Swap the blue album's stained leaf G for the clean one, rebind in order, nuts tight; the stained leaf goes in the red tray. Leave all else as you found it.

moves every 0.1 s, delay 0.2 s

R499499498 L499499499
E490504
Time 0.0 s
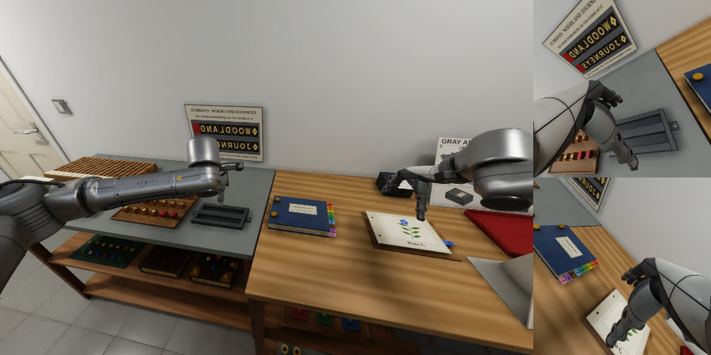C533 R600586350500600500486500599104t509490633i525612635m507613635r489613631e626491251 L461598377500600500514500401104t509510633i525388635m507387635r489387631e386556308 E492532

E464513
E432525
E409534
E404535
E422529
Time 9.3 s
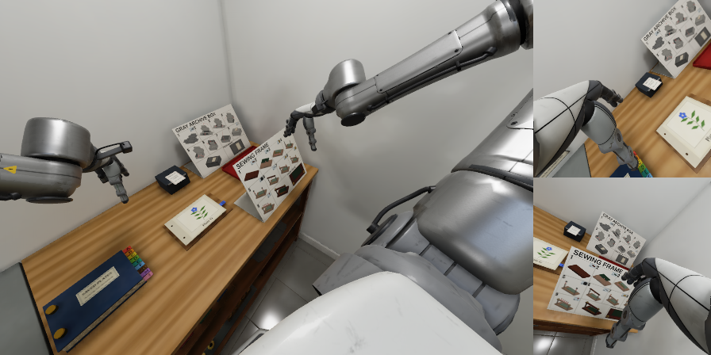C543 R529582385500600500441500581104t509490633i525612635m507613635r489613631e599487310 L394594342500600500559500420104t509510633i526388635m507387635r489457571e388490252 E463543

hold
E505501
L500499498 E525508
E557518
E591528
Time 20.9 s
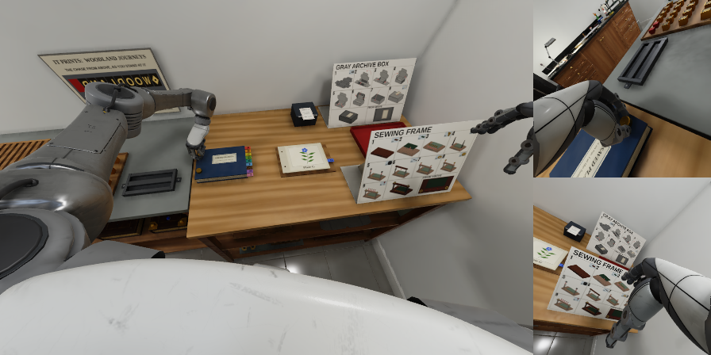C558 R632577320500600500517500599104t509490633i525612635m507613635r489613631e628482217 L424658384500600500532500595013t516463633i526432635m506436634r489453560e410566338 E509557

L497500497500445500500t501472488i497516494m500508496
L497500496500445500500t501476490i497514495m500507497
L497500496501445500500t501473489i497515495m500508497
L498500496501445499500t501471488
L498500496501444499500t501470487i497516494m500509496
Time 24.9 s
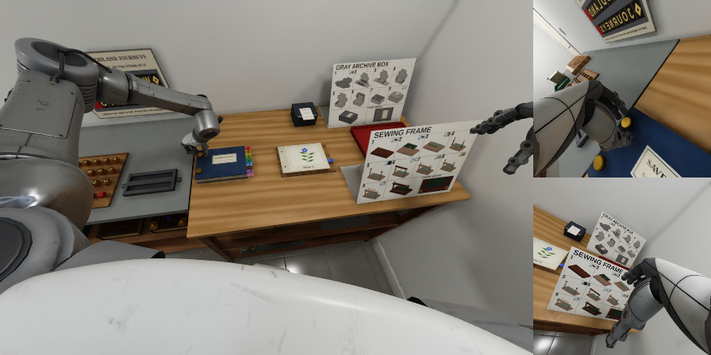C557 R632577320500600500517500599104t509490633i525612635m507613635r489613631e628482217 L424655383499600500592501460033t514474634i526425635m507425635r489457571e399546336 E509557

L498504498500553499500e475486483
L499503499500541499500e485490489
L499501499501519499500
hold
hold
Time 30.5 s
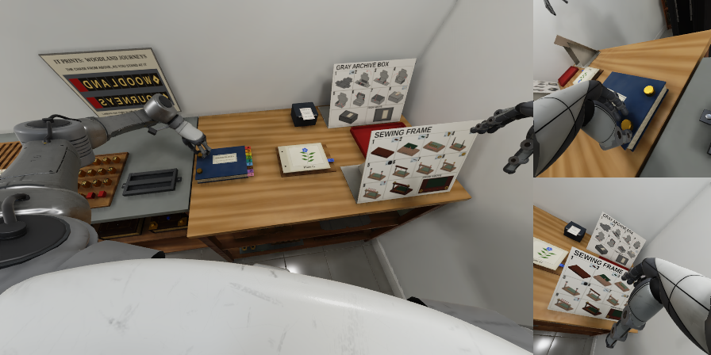C557 R632577320500600500517500599104t509490633i525612635m507613635r489613631e628482218 L424656383501600500410500544030t515472633i526425635m506427634r489455563e385574322 E509557

L501498499499558502500r500500503
L501498499499558502500
L501498499500559501500
L501498499500559501500r500500501
L500498499500558501500
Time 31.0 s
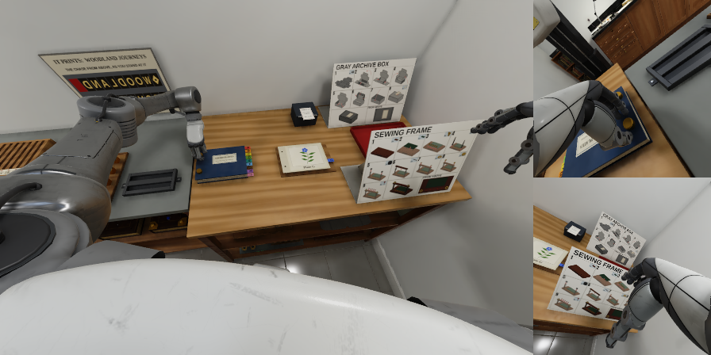C557 R632577320500600500517500599104t509490633i525612635m507613635r489613631e628482217 L424655383501600500497500600033t515474634i526425636m507425635r489456570e406571336 E509557

L499499498500559501500
L499499498500559501500
L500498498500558501500
L500498498500557500500e487472497
L499499498500557500500
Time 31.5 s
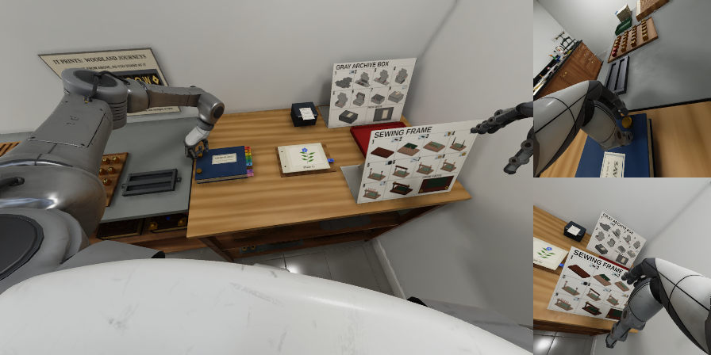C557 R632577320500600500517500599104t509490633i525612635m507613635r489613631e627482217 L424655383500600500588500547033t515474634i526425636m507425635r489456571e405558338 E509557

L499500498500557500500
L499501498500558500500
L499501498500557500500
L498503498500557499500
L498503499500553499500e476487483
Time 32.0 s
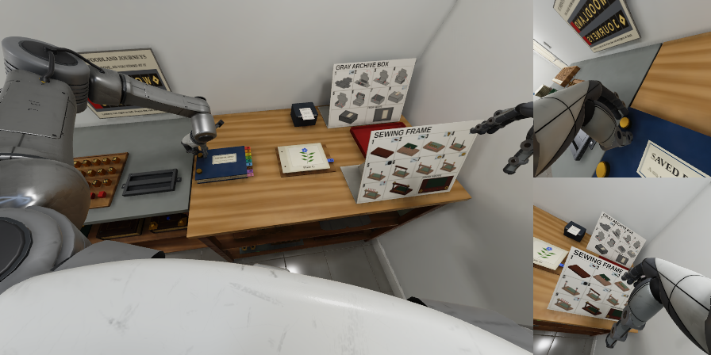C557 R632577320500600500517500599104t509490633i525612635m507613635r489613631e628482217 L424656383499600499583500444033t515474634i526425636m507425635r489456571e395544334 E509557

L498502498501533499500
L499500499501511499500
L500500500500501499500
L500499500
hold
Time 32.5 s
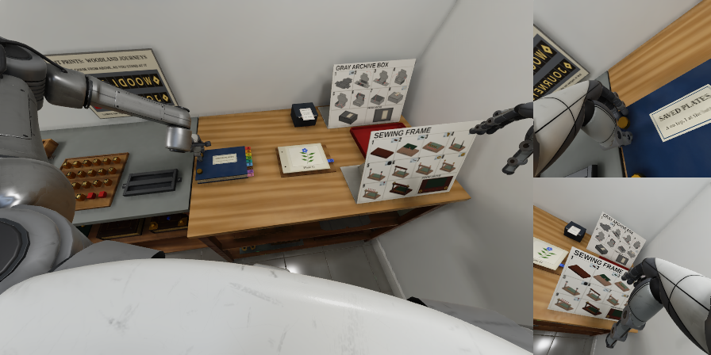C557 R632577320500600500517500599104t509490633i525612635m507613635r489613631e629483218 L424657382499600500523500403033t515474634i526425636m507425635r489456571e385539327 E509557

hold
L498501499t500498500i499503500m500502500
L497502499501499499500t501495500i499507500m500505500
L498502499t501495500
Lt501495500i500507499m500505500
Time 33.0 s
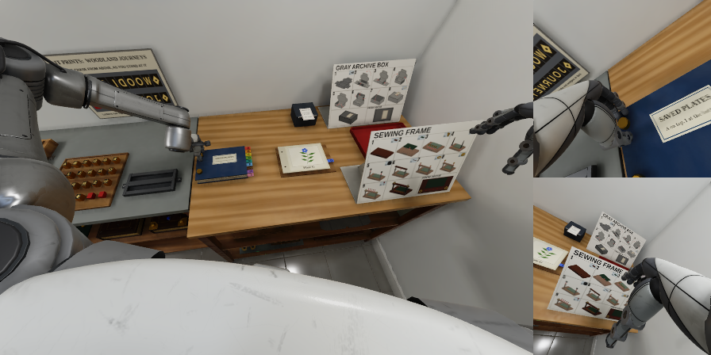C557 R632578320500600500517500599104t509490633i525612635m507613635r489613631e628483217 L424658382500600500524500403031t515473634i526427636m507426635r489456571e385539327 E509557

Lt501496500i500506499m500505500
Lt501496500m500505500
Lt501492498i499505499m500504498
L499501498499496500500t503473490i498514495m499513494r500500497
L500501498499478500500t505460479i496522490m499520489
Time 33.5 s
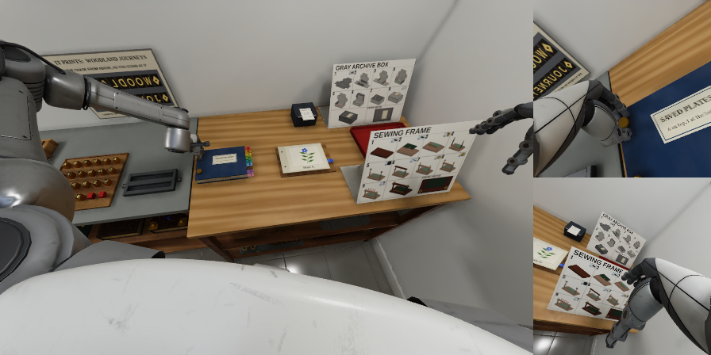C557 R632578320500600500517500599104t509490633i525612635m507613635r489613631e628483218 L424658383501600501524501403020t516468634i526433636m507431636r489456571e384539327 E509557

L500501499500459500500t504464482i496520491m499519490r500500497e522513516
L500500499500451500500t504466484i496519493m499519492r500500497
L500500498499449500500t504464482i497520492m499519491r500500497
L500500498499448500500t504465483m499519492r500500497
L500500498499449500500t503469486i498517494m499516493r500499497
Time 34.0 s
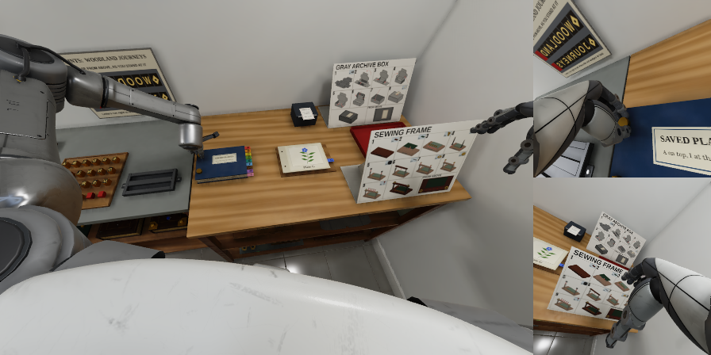C557 R632577320500600500517500599104t509490633i525612635m507613635r489613631e627482217 L424657383501600501575500433014t516464633i525435635m506433635r489456567e393545333 E509557

L500500498499449500500t502473489i497514495m499514494r500499497
L500500498499449500500t501477491i497512496m499512495r500499497
L500500498499449499500t501481493i497510497m500510496r500499497
L500500498499449499500t500488496i499507498m499507498r500499497
L500500498500449499500t500487496r500499498
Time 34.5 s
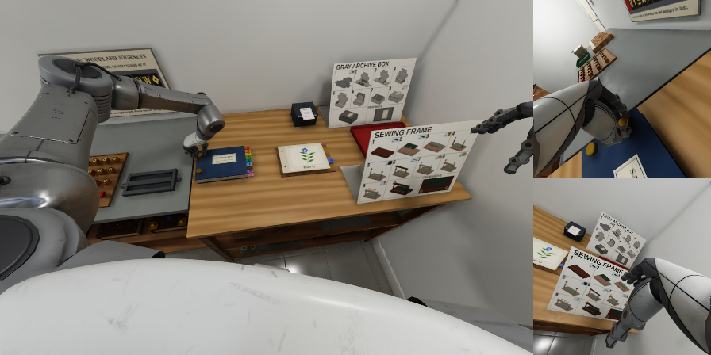C558 R632577320500600500517500599104t509490633i525612635m507613635r489613631e628482217 L424657383500600501599500514014t516464633i526435635m507432635r489455563e403554337 E509557

L500500498500449499500t500484495i498508497m499508497r500499499
L501500499500449499500t501481494i497510497m500510496
L501500499500449499500t501477491i497512496m500511495
L500500499501449499500t501476491m500512495
L500500499501449499500t501477491m500511495
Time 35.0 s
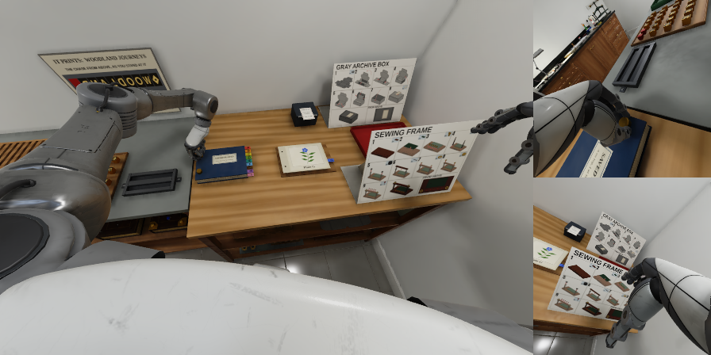C558 R632577320500600500517500599104t509490633i525612635m507613635r489613631e628482217 L424657383500600500545500589015t516465634i526435635m506433635r489454560e409567337 E509557

L500500498501449500500t501478492
L500500499501449500500t501478492i498511496
L500500499501449499500t501479492i498510496m499510496
L500500499501448499500t501480493m499509497
L500500499501449499500t501480493i497509497
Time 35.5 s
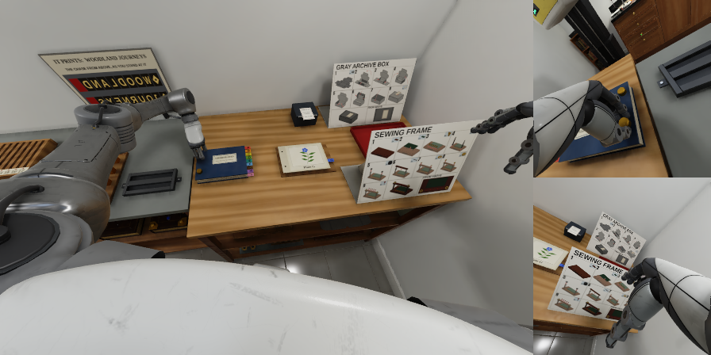C557 R632577320500600500517500599104t509490633i525612635m507613635r489613631e628482217 L423657383499600500453500589014t516465634i526436635m507433635r489453560e401575332 E509557

L500500499501448499500t501479493e455498465
L500500499502449499500t501479493
L500500499502448499500t501479493
L500500499501448499500t501480493
L500500499501452499500t501480493m500508497
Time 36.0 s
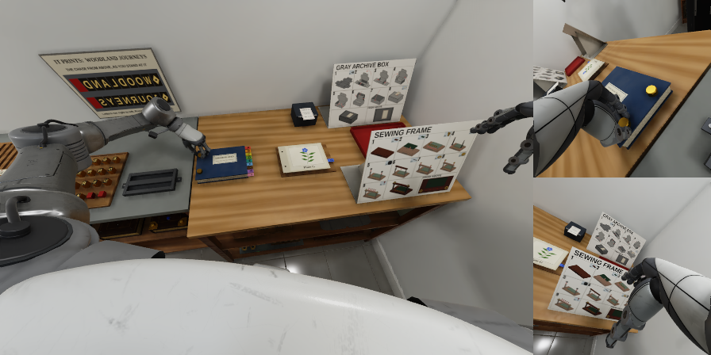C557 R632577320500600500517500599104t509490633i525612635m507613635r489613631e628482218 L423657383499600499401499513015t516465634i526436635m506433635r489453560e378575315 E509557

L500499499502470500500t500480493
Lt500480493
L500499500501499500500t500480493
Lt500480493
Lt500485495i499507498m500506498
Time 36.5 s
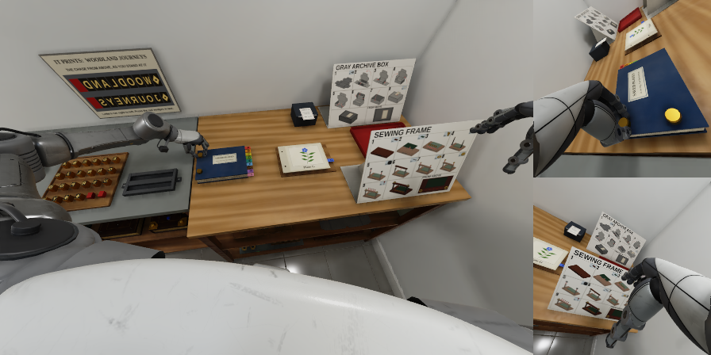C557 R632577320500600500517500599104t509490633i525612635m507613635r489613631e628482218 L423657383500600500414500449015t516465634i525436635m506433635r489453560e366569304 E509557

L499498499501502501500t500495498i500502499m500502499
L499497499501503501500t500501500i500499500m500499500
L500497499500504500500
L500497499500507500500t500501500i499500500
L500496500500526501500t500501500i499500500m500499500
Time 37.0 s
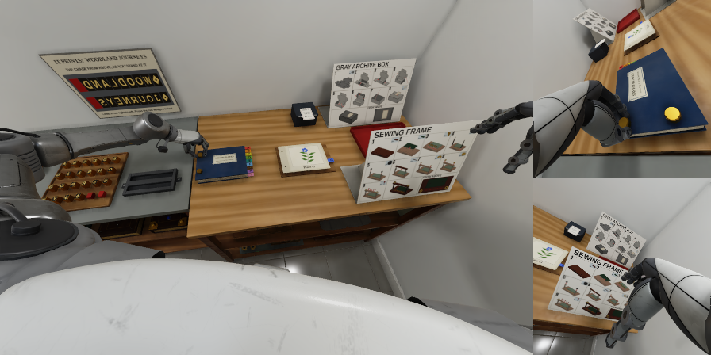C557 R632577320500600500517500599104t509490633i525612635m507613635r489613631e628482218 L423657383500600501413500452017t516466634i526434635m507432635r489453560e366569304 E509557

L500495500500546501500t500503500i500498500m500497500
L500496500500555500500t499506500i500493499m500493499r500501503
L501497501499557500500t499506500i500491499m500494500r500501505
L501497500499558501500i500494500r500501507
L502497500499557501500r500501506
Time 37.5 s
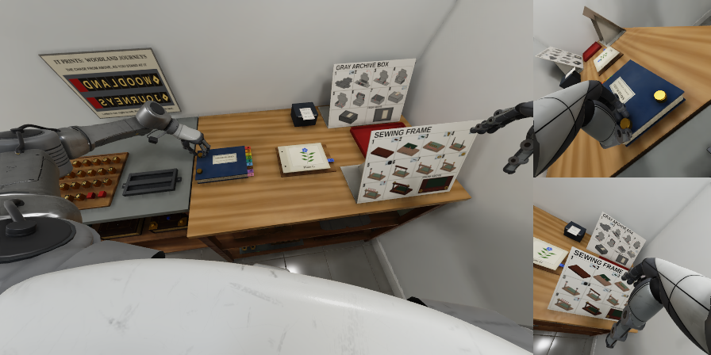C557 R632577320500600500517500599104t509490633i525612635m507613635r489613631e628482218 L423656383500600501400500508025t515470634i525430635m507428635r489454560e375574313 E509557

L502498499499557502500i500501500r500501505
L502498498500558502500i500501500r500502504
L501498498500558502500r500501503
L501498499499558502500
L501498499499558502500
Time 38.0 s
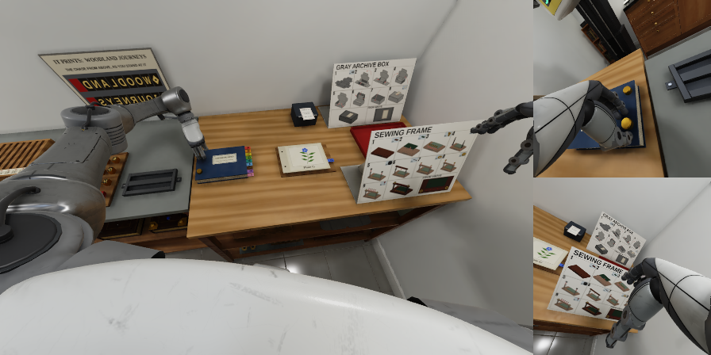C557 R632577320500600500517500599104t509490633i525612635m507613635r489613631e628482217 L423655383501600502459499591033t515474634i525425635m507424635r489456570e400574331 E509557

L500499498500557502500
L500499498500557502500
L499499498500558501500
L499499498500558501500
L500499498500557501500
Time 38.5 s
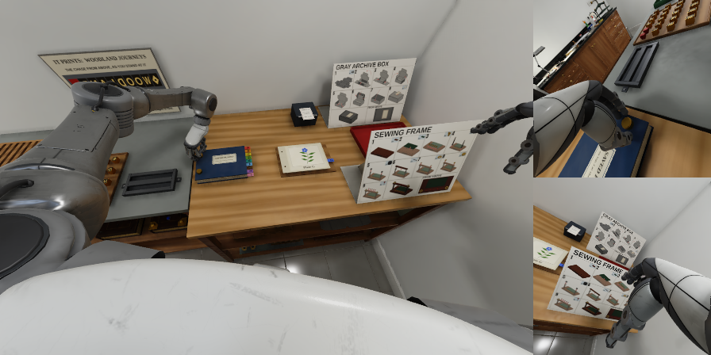C557 R632577320500600500517500599104t509490633i525612635m507613635r489613631e628482217 L424655383501600501561499579033t515474634i525425635m507424635r489456571e406564337 E509557

L500499498500557501500e489474498
L499499498500557501500
L499499498500556500500
L499501498500556500500
L498503498500556500500
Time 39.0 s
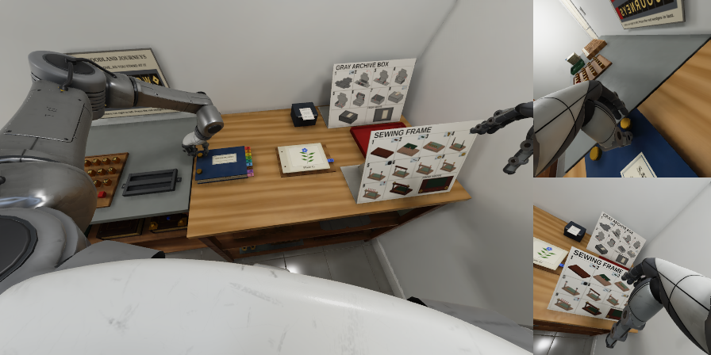C557 R632577320500600500517500599104t509490633i525612635m507613635r489613631e628482217 L424656383500600501599500483033t515474634i525425635m507424635r489456571e399550336 E509557

L498504498500552500500
L499502498500533500500
hold
L500500500501501499500
hold
